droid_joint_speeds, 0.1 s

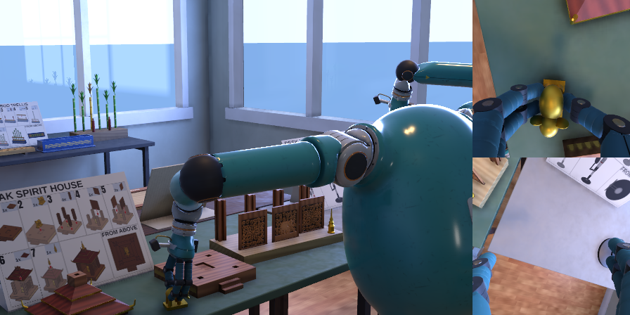R joints 71 111 -41 125 -84 84 -81, 392 -412 326, 35 -16 -92, 45 -84 31, 126, tips 0 -75 146, 12 74 147, -12 74 147. L joints 22 90 -32 116 -111 75 28, 339 478 42, 3 21 -98, 99 -17 -1, 19, tips 0 19 145, 12 -16 146, -12 -17 147. Torso joints 472. Camera -867 1232 638, 77 -61 -18, -62 -78 -1

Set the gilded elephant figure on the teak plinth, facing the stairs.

[0.00, 0.00, 0.00, 0.00, 0.00, 0.00, 0.00, 0.00, 0.000, 0.000, 0.000, 0.000, 0.000, 0.000, 0.000, 0.000, 0.000, 0.00, 0.00, 0.00, 0.00, 0.00, 0.00, 0.00, 0.97, 0.000, 0.000, 0.000, 0.000, 0.000, 0.000, 0.000, 0.000, 0.000, 0.000]
